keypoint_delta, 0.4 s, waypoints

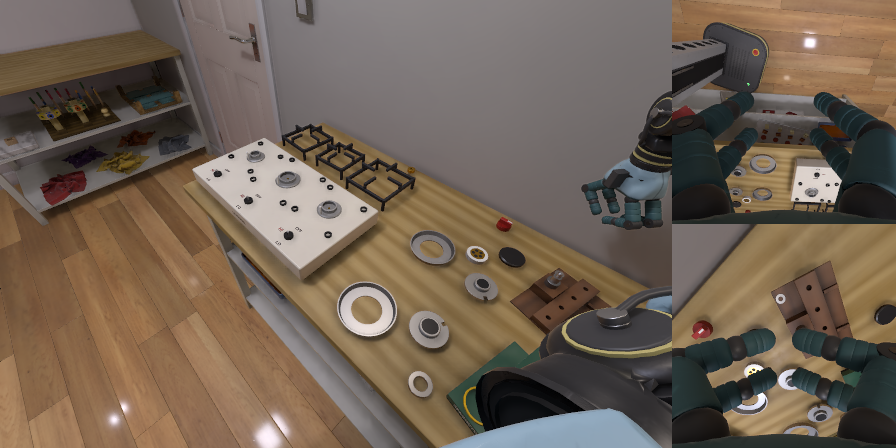R 545 426 419, 5 100 -5, 7 -6 -100, 11, tips 19 -13 108, 19 14 107, -19 14 107, -19 -14 108. L -332 242 25, 0 100 0, -74 0 67, 49, tips 19 33 131, 19 -33 131, -19 -33 131, -19 33 131. Base. Head -29 46. Camera 613, 0 72 69, 100 0 0

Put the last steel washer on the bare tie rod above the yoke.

R510548510512500501470502502t500498502i500502502m500501502r500498502 L500500499496500503503500497t500500500i500500500m500500500r500500500 B500500500 E501500
